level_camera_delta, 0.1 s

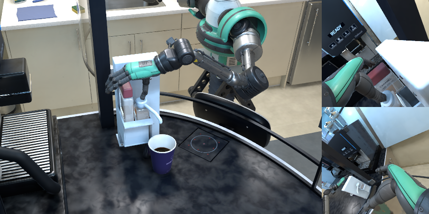R -141 442 1547, 33 36 -87, -94 17 -29, 96, tips 15 -12 123, 21 106 124, 4 106 125, -13 107 122, -28 104 102. L -99 640 988, -38 92 -2, 92 38 9, 96, tips 15 6 123, 21 -104 125, 4 -106 125, -13 -107 122, -28 -105 102. Camera 902, 1 58 82, 100 -1 0

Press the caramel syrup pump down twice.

R498501497500500500500 L494512498500500502500t504502500i500498499m500500501r500500500l500500501
